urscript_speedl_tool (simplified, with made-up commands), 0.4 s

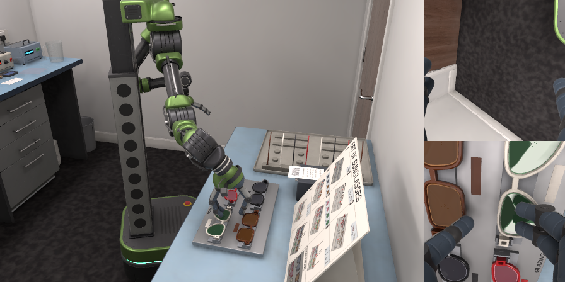R 46 709 959, 7 100 -1, -99 8 10, 44, tips 0 -31 146, 12 31 146, -12 30 145. L -98 863 2030, 53 84 -9, -84 54 8, 126, tips 0 75 145, 12 -74 147, -12 -74 147. Base. Camera 1652, -1 44 90, 100 2 0

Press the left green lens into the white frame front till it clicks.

right: speedl(in_tool([0.004, -0.004, -0.033, 0.00, 0.00, 0.00]), a=5)
right: rq_move(166)
right: set_thumb([0.000, 0.000, 0.000])
right: set_index([0.000, -0.002, 0.003])
right: set_middle([0.000, -0.001, 0.002])
left: speedl(in_tool([0.002, -0.001, 0.001, 0.00, 0.00, 0.00]), a=5)
left: rq_move(0)
left: set_thumb([0.000, 0.000, 0.000])
left: set_index([0.000, 0.000, 0.000])
left: set_middle([0.000, 0.000, 0.000])
set_base([0.000, 0.000, 0.000])
